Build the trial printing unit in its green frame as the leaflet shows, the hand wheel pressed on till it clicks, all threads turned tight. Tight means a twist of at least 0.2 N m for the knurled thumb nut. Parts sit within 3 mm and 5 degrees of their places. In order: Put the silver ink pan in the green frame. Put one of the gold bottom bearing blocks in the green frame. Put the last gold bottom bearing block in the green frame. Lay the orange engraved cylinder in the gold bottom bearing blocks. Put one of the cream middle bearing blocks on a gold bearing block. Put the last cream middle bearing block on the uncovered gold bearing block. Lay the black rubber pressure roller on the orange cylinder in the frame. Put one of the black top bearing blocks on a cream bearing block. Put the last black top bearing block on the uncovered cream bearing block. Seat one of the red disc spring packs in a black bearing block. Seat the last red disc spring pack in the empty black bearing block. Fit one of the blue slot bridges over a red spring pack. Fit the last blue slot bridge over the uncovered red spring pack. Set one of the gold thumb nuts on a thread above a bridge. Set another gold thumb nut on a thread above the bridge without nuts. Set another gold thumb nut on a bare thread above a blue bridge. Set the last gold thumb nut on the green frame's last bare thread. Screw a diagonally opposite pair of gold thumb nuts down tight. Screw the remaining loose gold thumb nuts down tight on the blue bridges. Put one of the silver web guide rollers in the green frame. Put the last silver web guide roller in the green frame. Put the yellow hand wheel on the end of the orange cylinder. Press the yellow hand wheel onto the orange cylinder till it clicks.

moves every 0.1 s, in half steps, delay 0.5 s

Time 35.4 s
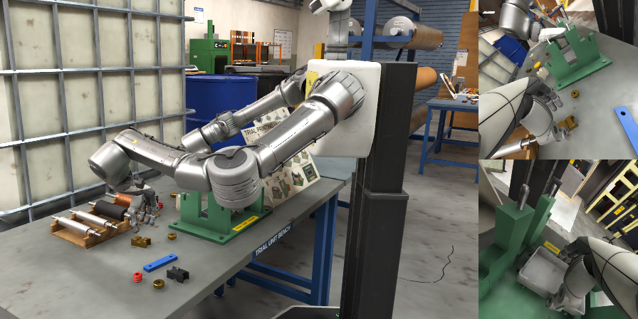C516 R493627556500600501584501446072t511506634i524594635m506595635r489595631e491577650 L439621507500600500464500407042t514479634i525421635m506420635r489419631e503565446

Rt501530497i499484499 L502504502t500499500i500501500m500501500r500501500
Rt501529497 Lt500499500i500501500m500502499r500501500
Rt501528498i499485500 Lt500491498i500506499m500505499
R502502502t500521499i500489500m500494500r500497500 Lt500501500i500501500m500501500r500501500
Rt500507500i500496500m500498500r500499500 Lt500498501i500503501m500504501r500505500
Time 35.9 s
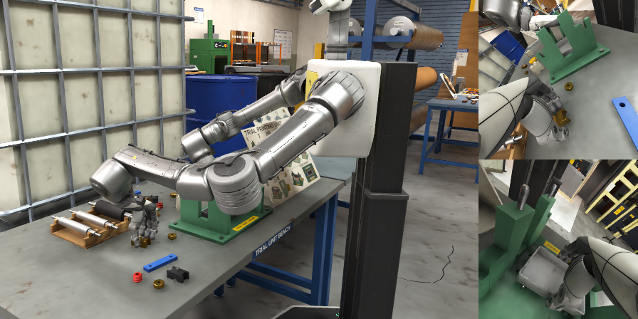C516 R493627556500600501584501446072t511506634i525595636m506595635r489595631e491577650 L439632508500600500464500407041t514478634i525422635m506421635r489421631e504570448

Rt500499500i500501500m500501500r500501500 Lt500499502i500504501m500505501r500508500
Lt501493501i500509500m500509500r500510500
Ri500501500m500501500r500501500 Lt502490500i500506499m500506499r500505500
Rt500499500i500501500m500501500r500501500 Lt500498500i500501500m500506500r500505500
Rt500498500i500503500m500503500r500503500 Lt501490497i499506498m500503499r500502499
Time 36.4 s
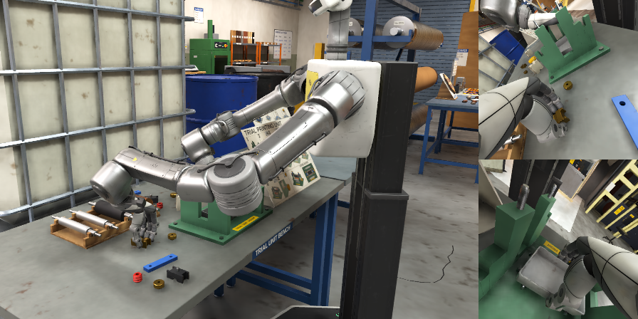C516 R493627556500600501584501446073t511506634i525595635m506595635r489595631e491577650 L439633508500600500464500407028t515470633i525427635m506425635r489423631e504570449

Rt499494500i500507500m500507500r500506500 Lt503473490i498515495m500507497r500504499
Rt499494500m500507500r500507500 Lt505458481i497524491m500511495r500506498
Rt499496500m500504500 Lt506456478i497525489m499512494
R502496500t500499500 Lt505457479i497526489m499513494r500507498
R502488500t500501500 Lt505458479
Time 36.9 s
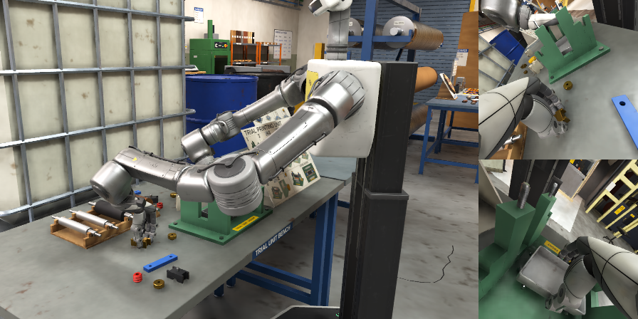C516 R493628556500600502584501446077t511504634i525597635m506597635r489597631e491577650 L439633508500600500464500407022t515469635i525431636m506431636r489432632e504570449

R504476502 L502494502t505458479i500527489
R504464502 L502488502t505458479
R502458502 L502478502t505458479i505528488
R502460502 L502464502t504459479
R504470502 L502454502t504459480
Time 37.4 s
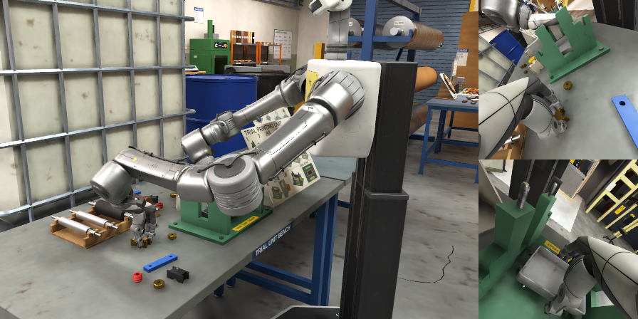C516 R493627556499600502584501446090t510497634i525604635m506604635r489604631e491577650 L439633508500600500464500407019t516467634i521432635m506432635r489433631e504570449

R502482500 L502456500t503459480m501512495
L502468500t503460480
L502482502t502460481
Lt502460481m501511495
Lt502460481r500503499
